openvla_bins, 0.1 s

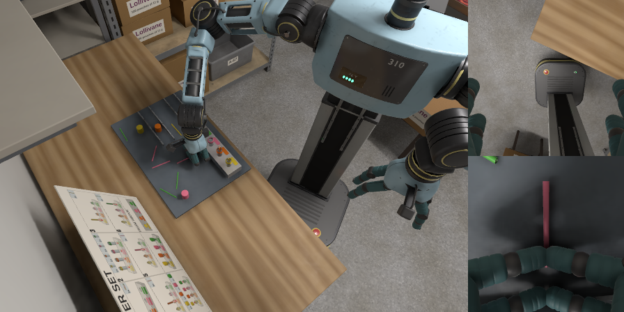R -133 1 1127, -4 53 85, -52 -73 43, 0, tips 19 -5 109, 19 6 109, -19 6 108, -19 -6 108. L 309 91 658, -4 53 85, -88 -42 22, 112, tips 19 66 131, 19 -66 131, -19 -66 131, -19 66 131. Base. Camera 965, 4 -53 -85

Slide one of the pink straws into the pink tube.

132 126 118 127 137 142 1 128 128 128 128 128 128 128 127 127 128 129 127 128 128 128 128 128 128 255 128 128 128 128 128 128 128 128 128 128 128 128 128 128 128
